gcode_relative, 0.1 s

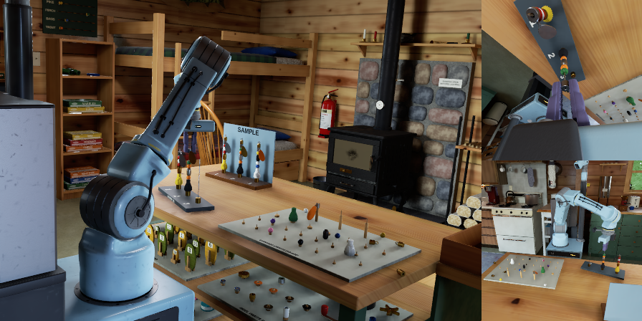R 495 354 165, -1 -2 -100, 89 -45 0, 11. Base. Camera -426 -871 432, 67 72 -19, 74 -67 6

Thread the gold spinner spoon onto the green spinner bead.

G91 G1 X0.0 Y-0.1 Z-8.5 A0.0 B0.0 C0.0 S8.1
